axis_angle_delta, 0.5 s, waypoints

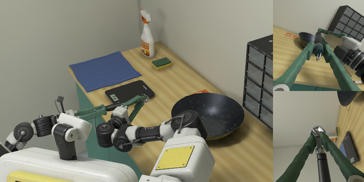R 743 -1 216, 98 -21 1, 0 -5 -100, 12. L 658 135 207, 58 -81 6, -79 -55 27, 21. Camera -717 -575 1310, 77 31 -55, 33 -94 -7

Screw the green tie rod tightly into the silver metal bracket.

right position: 0.0 0.0 0.0; rotation: -0.72 -0.25 -0.65 0.2; gripper: 0.0
left position: -0.1 -0.1 0.0; rotation: 0.59 -0.81 0.06 53.5; gripper: 0.0
